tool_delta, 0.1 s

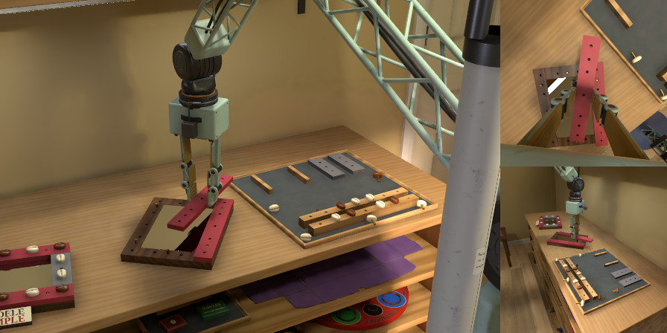R -110 814 1551, 1 100 0, 92 -1 -38, 41. Camera 1681, 0 43 90, 100 -1 0

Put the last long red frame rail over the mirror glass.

R467457499501500489490
